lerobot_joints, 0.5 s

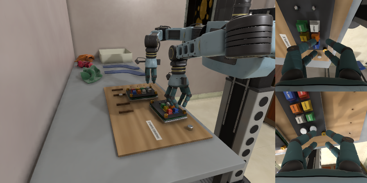R joints 88 65 -94 127 -94 86 -16, 378 -219 91, 0 0 -100, -20 -98 0, 22, tips 18 -19 131, 19 19 132, -19 19 131, -19 -19 131. L joints 98 22 -107 117 -89 86 -82, 348 64 71, 1 20 -98, -100 -8 -3, 22, tips 18 19 131, 19 -19 130, -19 -18 131, -19 18 131. Torso joints 650. Base. Camera 693 629 403, -25 -89 -39, -96 27 0
{"right_j1.pos": 88.5, "right_j2.pos": 65.3, "right_j3.pos": -93.7, "right_j4.pos": 127.3, "right_j5.pos": -93.5, "right_j6.pos": 86.4, "right_j7.pos": -16.3, "right_grip.pos": 20, "right_thumb_x.pos": 18.2, "right_thumb_y.pos": -19.0, "right_thumb_z.pos": 131.2, "right_index_x.pos": 18.6, "right_index_y.pos": 19.3, "right_index_z.pos": 131.6, "right_middle_x.pos": -18.6, "right_middle_y.pos": 19.3, "right_middle_z.pos": 131.3, "right_ring_x.pos": -18.6, "right_ring_y.pos": -19.4, "right_ring_z.pos": 131.2, "left_j1.pos": 98.3, "left_j2.pos": 22.0, "left_j3.pos": -106.8, "left_j4.pos": 116.7, "left_j5.pos": -89.3, "left_j6.pos": 86.1, "left_j7.pos": -81.9, "left_grip.pos": 19, "left_thumb_x.pos": 18.4, "left_thumb_y.pos": 18.7, "left_thumb_z.pos": 131.2, "left_index_x.pos": 18.6, "left_index_y.pos": -19.2, "left_index_z.pos": 129.7, "left_middle_x.pos": -18.6, "left_middle_y.pos": -18.4, "left_middle_z.pos": 131.1, "left_ring_x.pos": -18.6, "left_ring_y.pos": 18.1, "left_ring_z.pos": 131.2, "t1.pos": 650.3, "forward.pos": 0.0, "left.pos": 0.0, "turn_left.pos": 0.0}

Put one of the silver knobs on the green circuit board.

{"right_j1.pos": 88.2, "right_j2.pos": 57.4, "right_j3.pos": -92.6, "right_j4.pos": 116.4, "right_j5.pos": -92.0, "right_j6.pos": 86.9, "right_j7.pos": -5.7, "right_grip.pos": 72, "right_thumb_x.pos": 18.2, "right_thumb_y.pos": -48.6, "right_thumb_z.pos": 131.4, "right_index_x.pos": 18.6, "right_index_y.pos": 48.2, "right_index_z.pos": 131.7, "right_middle_x.pos": -18.6, "right_middle_y.pos": 48.2, "right_middle_z.pos": 131.4, "right_ring_x.pos": -18.6, "right_ring_y.pos": -48.3, "right_ring_z.pos": 131.3, "left_j1.pos": 99.2, "left_j2.pos": 23.8, "left_j3.pos": -105.2, "left_j4.pos": 116.7, "left_j5.pos": -85.4, "left_j6.pos": 87.7, "left_j7.pos": -80.5, "left_grip.pos": 25, "left_thumb_x.pos": 18.4, "left_thumb_y.pos": 22.7, "left_thumb_z.pos": 131.2, "left_index_x.pos": 18.6, "left_index_y.pos": -21.7, "left_index_z.pos": 133.6, "left_middle_x.pos": -18.6, "left_middle_y.pos": -22.4, "left_middle_z.pos": 131.2, "left_ring_x.pos": -18.6, "left_ring_y.pos": 22.1, "left_ring_z.pos": 131.2, "t1.pos": 649.5, "forward.pos": -0.1, "left.pos": -0.1, "turn_left.pos": 0.0}
